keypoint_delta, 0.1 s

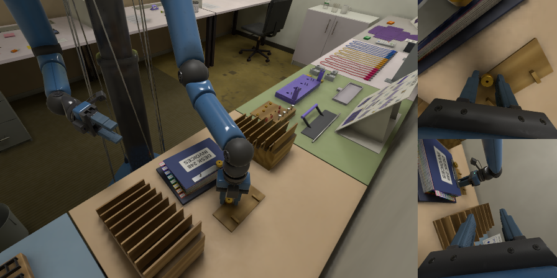R -258 448 491, 88 10 -47, 3 -99 -15, 50. L 98 634 392, 0 100 0, 100 0 -8, 35. Base. Camera 656, 3 68 73, 100 -5 0

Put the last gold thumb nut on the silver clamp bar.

R500500500 L500500500465500503535500497 B500500500
